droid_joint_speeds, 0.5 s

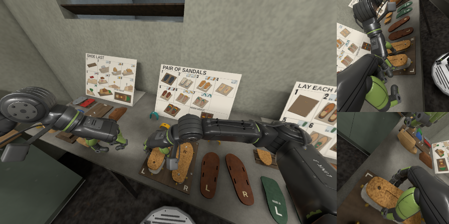R joints 75 24 -82 123 64 -64 25, 326 70 955, 0 1 -100, 26 96 1, 57, tips 15 10 125, 24 81 125, 6 82 125, -10 43 56, -22 42 51. L joints 84 84 -66 139 117 -67 -21, 279 204 1054, -1 -1 -100, -25 97 -1, 9, tips 18 -30 106, 18 -64 108, 6 -43 74, -10 -40 66, -22 -39 59. Torso joints 422. Base. Head 4 42. Camera 105 9 1398, 73 6 -68, 8 -100 0

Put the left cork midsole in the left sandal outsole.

[-0.01, -0.01, -0.01, -0.01, -0.01, 0.00, 0.00, 0.56, 0.000, 0.000, 0.000, 0.000, 0.000, 0.000, 0.000, 0.000, 0.000, 0.000, 0.000, 0.000, 0.000, 0.000, 0.000, 0.00, 0.00, 0.00, 0.00, 0.00, 0.00, 0.00, 0.91, 0.000, 0.000, 0.000, 0.000, 0.000, 0.000, 0.000, 0.000, 0.000, 0.000, 0.000, 0.000, 0.000, 0.000, 0.000, 0.000, 0.000, 0.000, 0.000, 0.00, 0.00]
